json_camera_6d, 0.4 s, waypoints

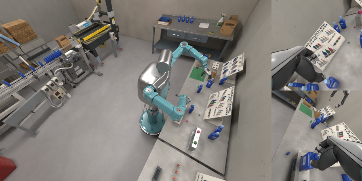R 582 149 1328, 7 63 77, 90 -38 22, 20, tips 15 29 124, 22 64 125, 4 63 125. L 815 -144 1338, 7 64 77, -68 -53 50, 48, tips 15 -15 124, 21 -78 125, 4 -78 125. Base. Camera 1308, -7 -63 -77
{"right": {"position": [0.582, 0.149, 1.328], "rotation": [-0.431, -0.680, 0.593, 0.899, -0.376, 0.222], "gripper": 0.020, "thumb": [0.015, 0.029, 0.124], "index": [0.022, 0.064, 0.125], "middle": [0.004, 0.063, 0.125]}, "left": {"position": [0.815, -0.144, 1.338], "rotation": [-0.728, 0.560, -0.395, -0.682, -0.531, 0.503], "gripper": 0.048, "thumb": [0.015, -0.015, 0.124], "index": [0.021, -0.078, 0.125], "middle": [0.004, -0.078, 0.125]}, "base": [0.000, 0.000, 0.000]}

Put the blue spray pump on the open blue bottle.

{"right": {"position": [0.584, 0.150, 1.328], "rotation": [0.419, -0.725, 0.547, 0.905, 0.287, -0.313], "gripper": 0.006, "thumb": [0.017, 0.036, 0.122], "index": [0.022, 0.060, 0.124], "middle": [0.004, 0.059, 0.124]}, "left": {"position": [0.815, -0.144, 1.338], "rotation": [-0.728, 0.560, -0.395, -0.682, -0.531, 0.503], "gripper": 0.048, "thumb": [0.015, -0.015, 0.124], "index": [0.021, -0.078, 0.125], "middle": [0.004, -0.078, 0.125]}, "base": [0.000, 0.000, 0.000]}
